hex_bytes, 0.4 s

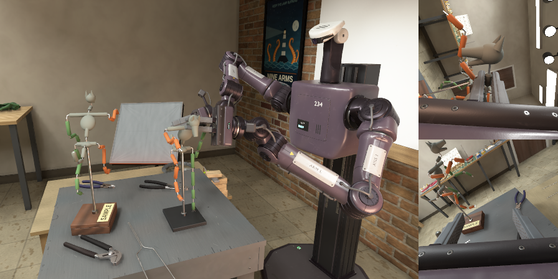R -130 262 1090, -92 26 -28, -17 39 91, 80. L -53 184 786, -93 -16 -33, 4 -94 35, 11. Base. Camera 1281, 0 28 96, 100 0 0

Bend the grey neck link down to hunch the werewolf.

8008008008008008004608227B37F18028336CDC3D800800800
